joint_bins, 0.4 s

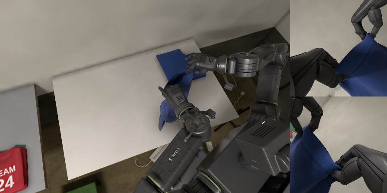R joints 122 53 -71 125 80 -70 55, 433 -82 484, 44 24 -87, 75 43 50, 1, tips 13 26 103, 18 40 105, 3 39 106, -11 38 102, -23 70 92. L joints 150 42 -97 127 81 -67 77, 412 43 485, 47 -15 -87, -82 28 -50, 0, tips 14 -27 103, 18 -39 104, 3 -38 105, -10 -38 102, -24 -73 93. Torso joints 687. Base. Camera 276 303 1080, 29 -27 -92, -67 -74 1

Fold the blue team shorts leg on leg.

137 133 134 119 147 124 114 0 128 128 128 128 128 128 128 128 128 128 128 128 128 128 128 133 121 137 117 143 126 119 0 128 128 128 128 128 128 128 128 128 128 128 128 128 128 128 127 128 128 128
